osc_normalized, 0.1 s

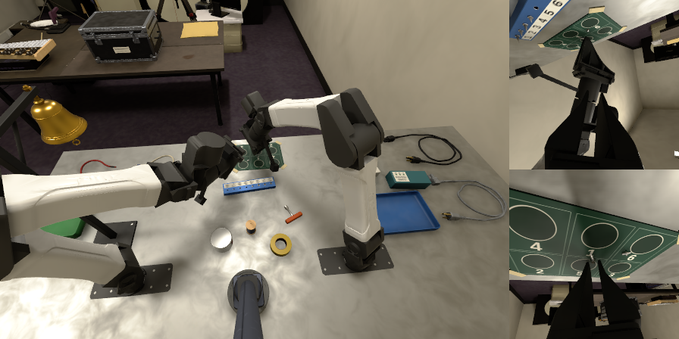R 463 -63 817, 42 23 -88, -49 87 0, 12. L 336 28 938, 79 -46 -41, 61 71 36, 16. Camera -86 -7 1437, 60 -6 -80, -9 -100 0

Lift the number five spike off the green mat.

[0.006, 0.003, 0.013, 0.007, -0.012, 0.000, 0.67, 0.000, 0.000, 0.000, 0.000, 0.000, 0.000, 0.58]
